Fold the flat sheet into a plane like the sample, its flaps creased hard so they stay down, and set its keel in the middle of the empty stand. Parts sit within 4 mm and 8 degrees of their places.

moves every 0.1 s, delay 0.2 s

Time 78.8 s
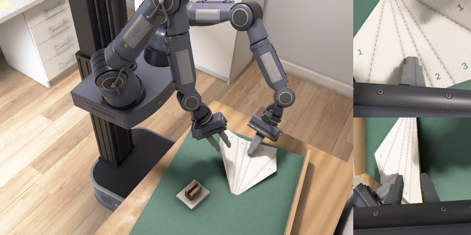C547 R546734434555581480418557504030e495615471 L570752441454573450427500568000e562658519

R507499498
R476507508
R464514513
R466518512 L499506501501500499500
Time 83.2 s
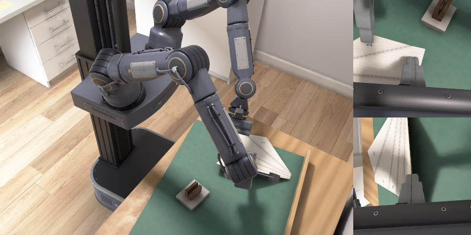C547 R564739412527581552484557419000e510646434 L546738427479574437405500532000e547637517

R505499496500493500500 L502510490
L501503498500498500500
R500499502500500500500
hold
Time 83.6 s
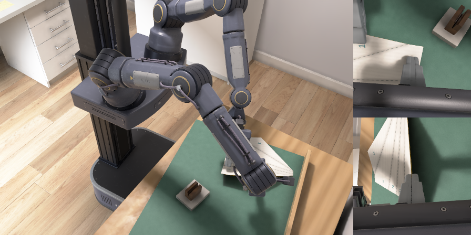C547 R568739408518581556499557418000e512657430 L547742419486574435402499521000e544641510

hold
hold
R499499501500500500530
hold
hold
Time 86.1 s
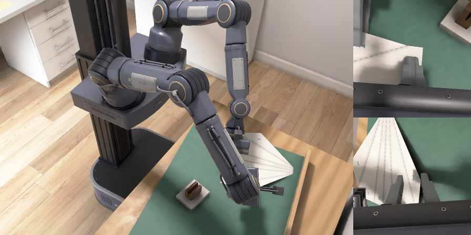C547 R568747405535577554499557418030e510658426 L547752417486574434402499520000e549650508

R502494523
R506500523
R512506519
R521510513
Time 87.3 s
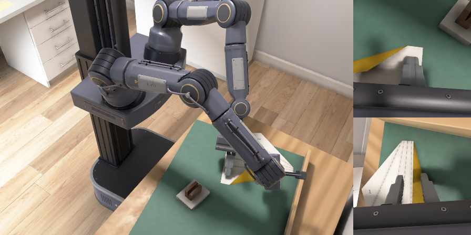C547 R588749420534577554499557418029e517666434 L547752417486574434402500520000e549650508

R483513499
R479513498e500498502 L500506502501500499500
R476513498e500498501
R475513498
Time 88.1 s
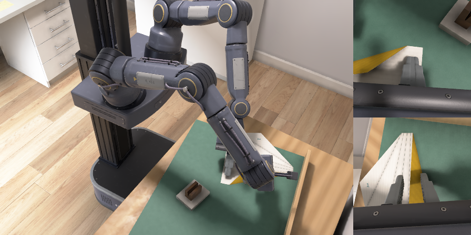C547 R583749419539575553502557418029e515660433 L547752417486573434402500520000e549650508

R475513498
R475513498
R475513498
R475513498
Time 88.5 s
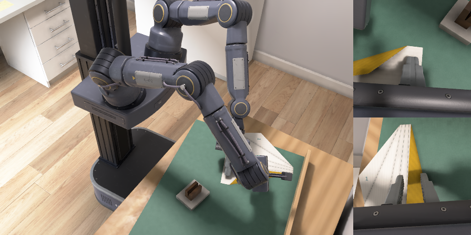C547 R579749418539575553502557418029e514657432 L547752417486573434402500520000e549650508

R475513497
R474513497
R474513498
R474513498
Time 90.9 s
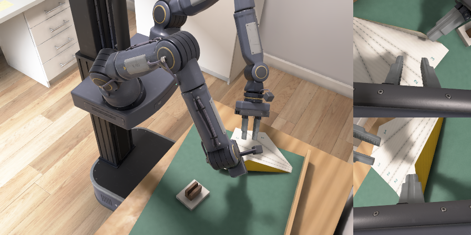C547 R558740425540577549533538414000e502635435 L568734443492574433405474482030e552631529

R495498510494492491500 L512498510501486509500
R495498511494491492500 L512499509501486510500
R495498511493491492500 L511499508501486510500
R495498512494491492500 L511499508501486509500
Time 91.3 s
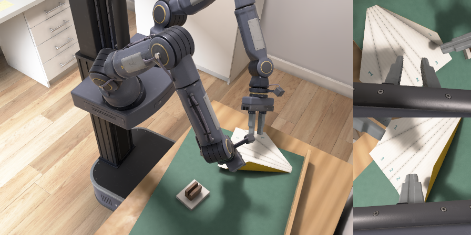C547 R556739429544576547548525416000e498631435 L574733448495574433416461463030e550629531

R495499513494491492500 L510498509501486509500
R497500515494491492500 L510499509502486510500
R498501518495490493500 L511500509502486510500
R500503524496490494500 L512501509501486509500
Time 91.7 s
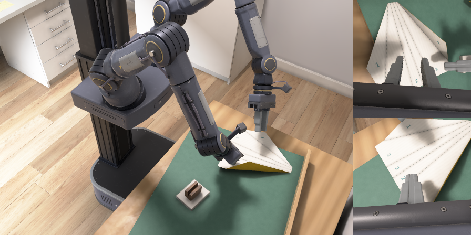C547 R555739434547576546562510422000e495629435 L579733451499575434432451445030e549628530

R504507530497491496500e509503506 L513503510501486509500
R505509532498492498500e513505508 L512508511501488508500
R505507527499494499500e511506506 L511516511501493505500
R503504517500497500500e507505504 L508517509500497502500
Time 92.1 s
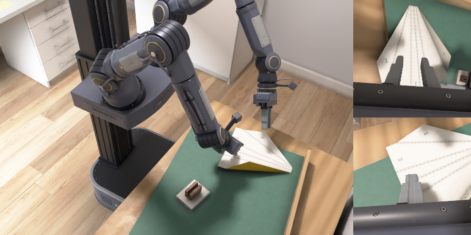C547 R556741445545575549573501431000e495628435 L584734455502577436453444432030e548628529

R501502508e505503502 L503509505
R500500502
L499499501500500500500
L499500501
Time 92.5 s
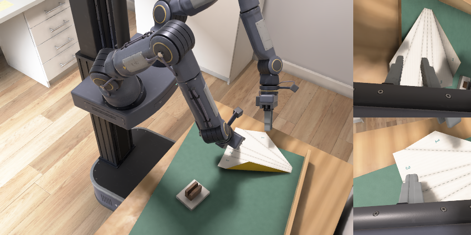C547 R557743451543575550576500434000e499629438 L587739458502577436458442430030e552632529

R500501502 L500501501
R502503506500502499500 L500502501500501500500
R504506510500504499500 L501504503500502500500
R505509514500505500500 L502508505500504500500
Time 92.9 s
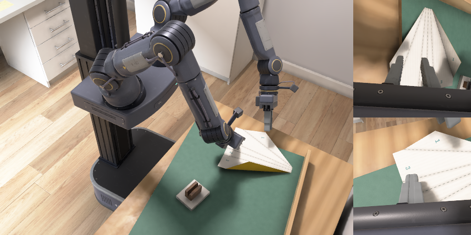C547 R558743452544575550575500434000e499630437 L587739458502577436458442430030e552632529

R507511517500506500500 L503511506500505500500
R507512517500507500500 L504512507500506500500
R506511515500506500500 L504513507500506500500
R505511513500505500500 L503513506500506500500
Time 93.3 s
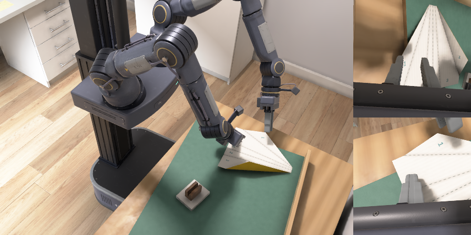C547 R560747457547574547571500429000e501632437 L588743459498577436455442432030e555635529

R503510509500503500500 L501511503500505499500
R500508504 L497506499
R500508502 L493503496500501500500
L493501495
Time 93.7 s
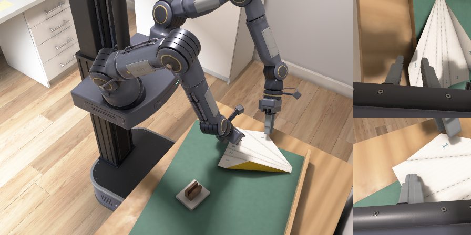C547 R562751462551574543565500424000e503635436 L590749461493577437448443436030e558640529

L493497494
L493490494
L492485492
L490485489
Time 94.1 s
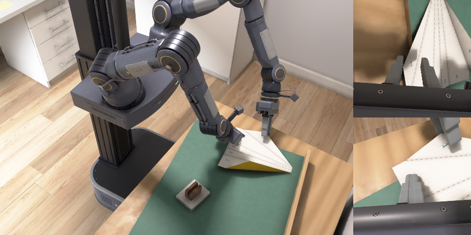C547 R562752462552574544565500424000e503636436 L587748459492577437448443436030e558640528

L489489485
L488494482
L491501479
L498507479
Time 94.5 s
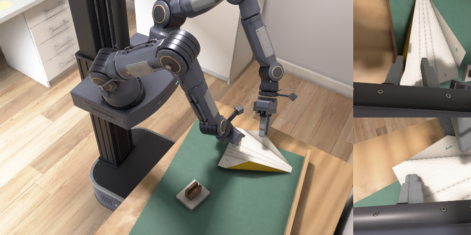C547 R562752462552574544565500424000e503636436 L582743453493577437448443436030e554636526

L509510478
L520509475
L526508474
L526507475
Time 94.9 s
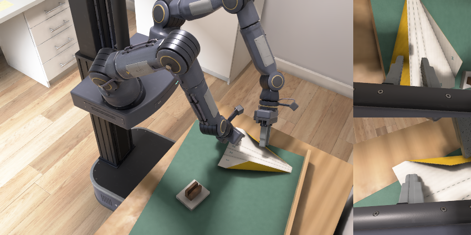C547 R562751462551574544565500424000e503636436 L584746443492577437448443436030e552641519

L519508482
L506510495
L498511504
L495512507
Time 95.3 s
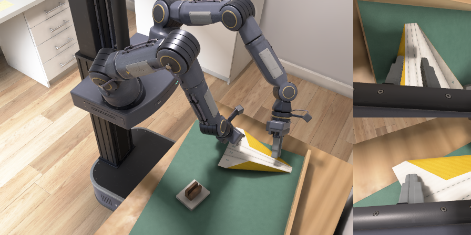C547 R562751462551574544565500424000e503636436 L592749435492577437448443436029e553652511

L492513510
L489513513
L486513516
L484514518
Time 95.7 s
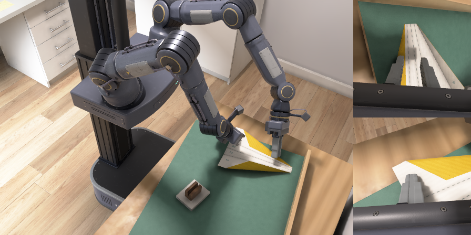C547 R562752462552573544565500424000e503636435 L592749435494576435447442438028e554651512

L483514519
L483515519
L483515519
L483515519
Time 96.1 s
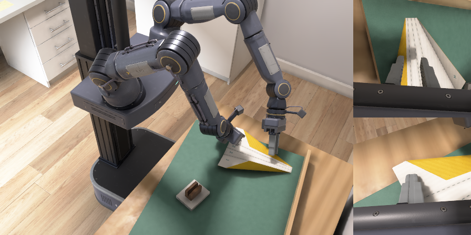C547 R562752462551573544565500424000e503636435 L590749438496575434447442438028e555648516

L483515519
L482515519
L482515519
L482515519
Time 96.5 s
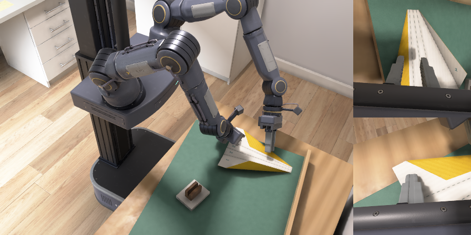C547 R562752462551573544565500424000e503636435 L587749441496575434446442438028e556646519

L482515519
L482515519
L482515519
L482515520
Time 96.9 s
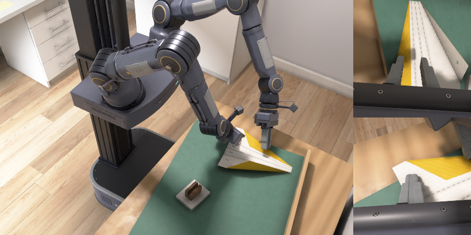C547 R562752462551574544565500424000e503636436 L584749444496575434446442438028e556644522

L482515520
L482515519
L482515519
L482515519
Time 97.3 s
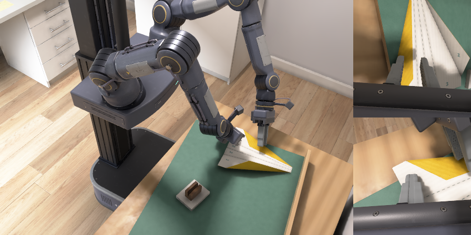C547 R562752462551574544565500424000e503636436 L581749448496575434446442438028e557642525

L481514520
L481512520
L483508517
L487501513
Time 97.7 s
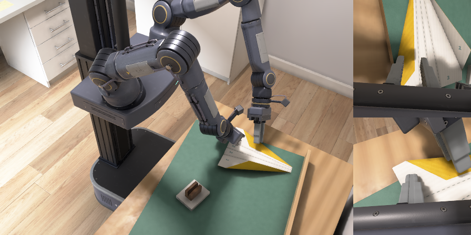C547 R562752462551574544565500424000e503636436 L579749451496575434446442439028e559641528

R499502499499501501500 L490494508503501503500
R496491494499502501500 L492487503502502501500
R494481487501504502530 L494485501502504498470
R493475482505508503500 L492490502502508495500
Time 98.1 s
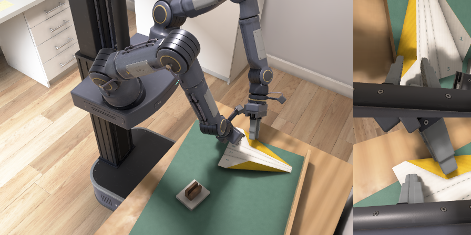C547 R562751462551574543565500424000e503635436 L575747455493577436448443437030e557638529

R494478482508511505500 L493495504503510492500
R497486484509512506500 L495499504503511492500
R499492486509513507500 L495499504502511492500
R499495488510513507500 L495500504502511491500
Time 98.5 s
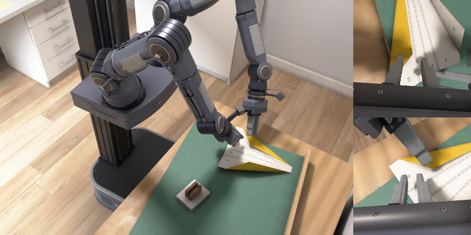C547 R560742454553574543554510416022e497628437 L572743456492580440435450442026e552632528

R499496489510513507500 L494500504503512491500
R500497489510512506500 L494501504503511492500
R500497489510512506500 L495501505502511492500
R499498489510513507500e503502502 L495501505502511492500
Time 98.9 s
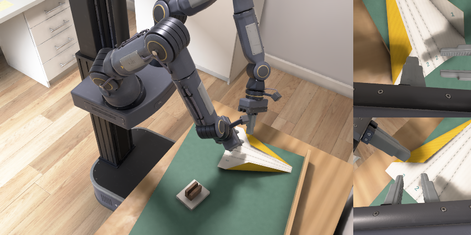C547 R560740449553573543535528410030e495627437 L570743457492583444421461453000e549631527

R499498489510513507500 L495501504502511491500
R500497490510512507500 L495501504503511491500
R500497490509512506500 L495501504503511492500
R500497489509512506500 L495502504502511492500
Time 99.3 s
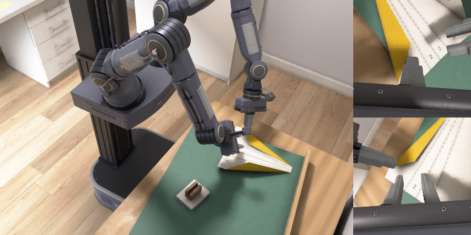C547 R560739444554571544514545412030e496628437 L569744459494585448410474466000e547629526

R499497488510513507500 L496502505502511492500
R499497488510513507500 L495502505503512491500
R498497486510513506500 L494502505503512491500
R496498483510512506500 L494503505502511492500
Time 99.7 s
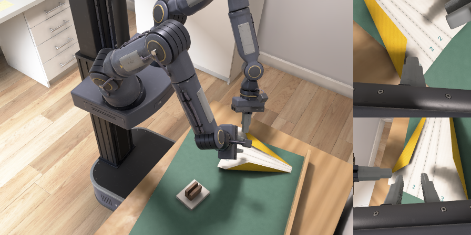C547 R560738439556570545495556418030e496628436 L567745460496587452403485480000e545628525

R493499477509511506500 L495506504502509493500
R489500467506509505500 L494513504502507495500
R486506466504505503500 L493517504501504497500
R488517472 L496516503
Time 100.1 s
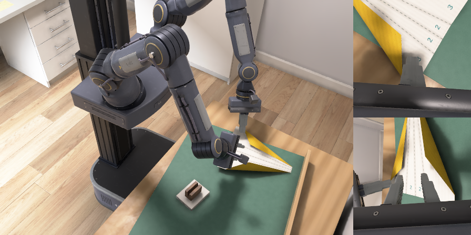C547 R558737429557569544473567431030e495629433 L565747462500590456400498497000e544627524

R493523485 L499511501
R498522497 L500507501
R500516502 L500508501
R501507502
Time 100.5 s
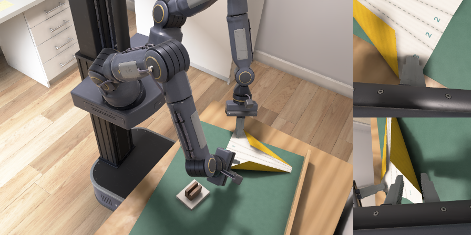C547 R553744419557569545470568434030e496636427 L563752463500590456400500500000e547631524

hold
R500500501
hold
R499497500 L500502501
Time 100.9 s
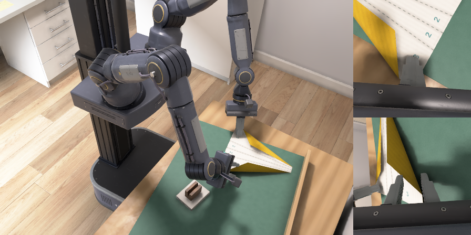C547 R554747419557569544470568433030e497639425 L563752463500590456400500500000e548631524

R496492498 L499489500500500500500
R497487496499499500500 L495479493497503500500
R502483494497495500500e502493508 L488479481491508501500
R510486494496492501500 L484487473487511502500
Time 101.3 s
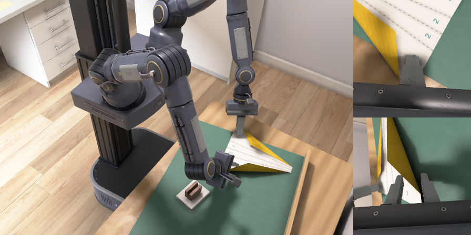C547 R553746418557569545470568433030e496638425 L563749462500589455400500500000e546630524

R518493496495490502500 L484493471486511502500
R521498496494489502500 L483495467487512501500
R521499496494490502500 L481498463489512501500
R519498497495491501500 L480503459492512501500
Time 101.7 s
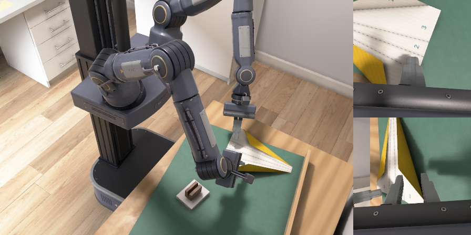C547 R557741416551572546476564427030e499637429 L557745452491581443401499514000e554633531

R513498498497493501500 L481510460496510501500
R508499498498496500500 L485514467499507500500
R503500500499498500500 L491517482
R500499501 L497515495
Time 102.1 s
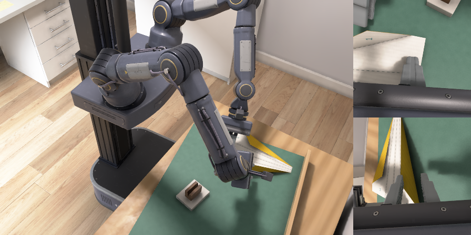C547 R566741414543577548486558420030e504642431 L548747433478574437405500532000e558644524

L499511500
L500507501
hold
L500507501
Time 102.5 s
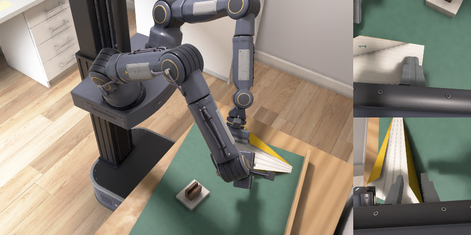C547 R566741414542577548487557419030e505642431 L547752430478574436406500533000e558649519

L500507501501500500500
hold
hold
R500500501 L499505501
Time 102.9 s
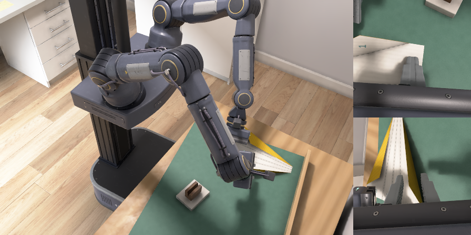C547 R566741414542577548486557419030e505643431 L547752430477574436406500534000e558650519

R500500502 L499503500
R499501504 L499504500
R499502505 L499507500
R499503506
R500503509
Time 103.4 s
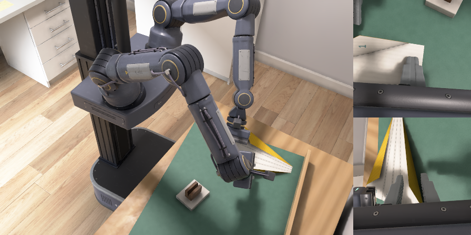C547 R566741415542577548486557419030e505642431 L547752430477574437406500534000e558649519

R505502520
R510502528
R514505524
R519509514
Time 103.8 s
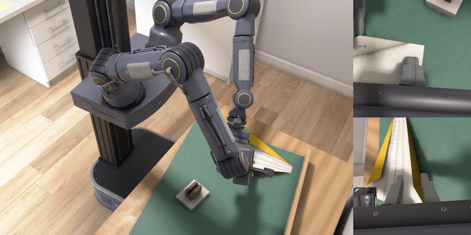C547 R567743420542577548487557419030e506642433 L547752430477574436406500534000e558650519

R528510505
R536508500
R537508498
R531508498
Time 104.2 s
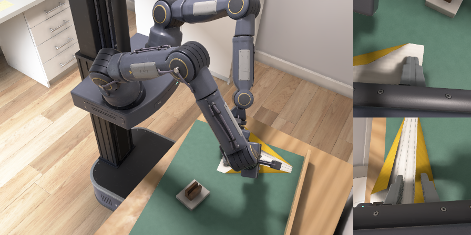C547 R574746427542577548486557419030e511646436 L547752430477574436406500534000e558650519

R514509499
R499510500
R492512501 L499507500
R488513501
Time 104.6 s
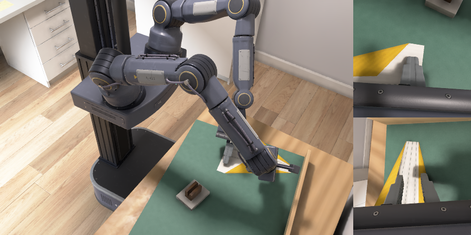C547 R588749426541577548486557419029e516656437 L547752430477574436406500534000e558650519

R484513501e500500500
R480513501
R477513501
R474514501
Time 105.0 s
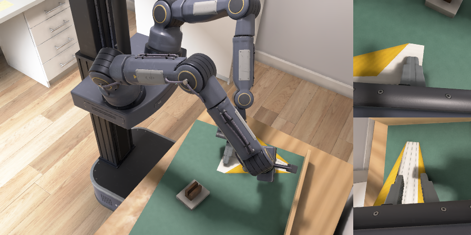C547 R588749426545576547489557419029e515654436 L547752430477574436406500534000e558650519

R474514500
R474514500
R474514500
R474515500
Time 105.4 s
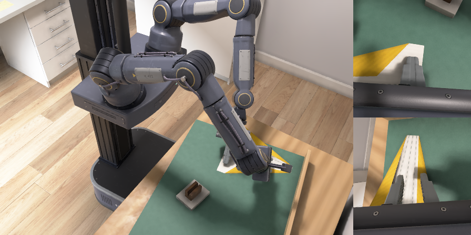C547 R585749426546575547490557419028e513651436 L547752430477573436406500534000e558650519

R474515500
R474514499
R473515499
R473515499
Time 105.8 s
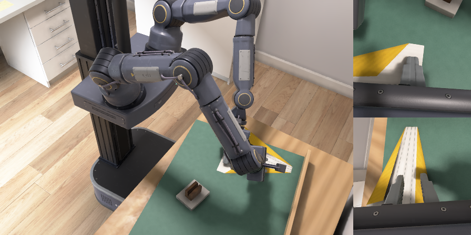C547 R580749426547575547490557419028e512649435 L547752430477573436406500534000e558650519

R473514499
R473514499
R474515499
R474515499
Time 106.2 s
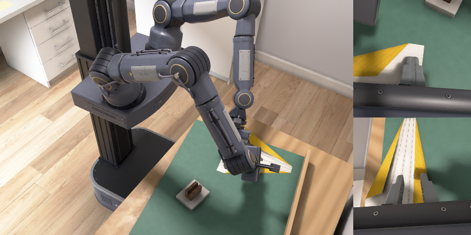C547 R575749426547575547490558419028e510647434 L547752430477573436406500534000e558650519

R473514499
R472514499
R473515499
R473514499
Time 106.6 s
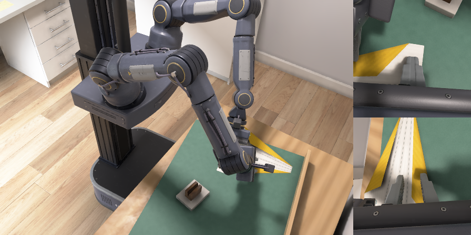C547 R572749426547575547490558419028e508645433 L547752430477573436406500534000e558650519

R473512499
R474510500
R479504500
R484497500 L501505501
